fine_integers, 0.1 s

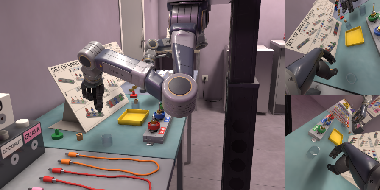R 315 -182 82, 0 1 -100, 3 100 1, 24, tips 15 27 125, 24 67 126, 7 66 125, -10 40 66, -21 39 60. L 393 269 133, 0 0 -100, -50 87 0, 20, tips 15 -29 124, 23 -65 125, 7 -64 125, -10 -40 66, -22 -40 59. Base. Camera -16 1117 447, 26 -92 -28, -96 -26 -4
31501,-18180,8241,450,31387,127,2427,1474,2716,12456,2357,6663,12590,670,6623,12536,-1007,3996,6600,-2113,3938,5969,39306,26869,13262,8126,-30322,5,2021,1487,-2925,12400,2325,-6453,12497,669,-6438,12513,-1018,-4001,6578,-2170,-3956,5908,0,0,0

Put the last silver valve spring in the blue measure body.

32543,-23313,7800,176,31380,-6,2426,1488,2711,12454,2355,6668,12588,668,6628,12533,-1012,3987,6601,-2080,3943,5973,39316,26868,13258,8125,-30322,-3,2050,1450,-2976,12405,2323,-6458,12495,671,-6442,12515,-1033,-4004,6504,-2143,-3958,5920,-18,8,0
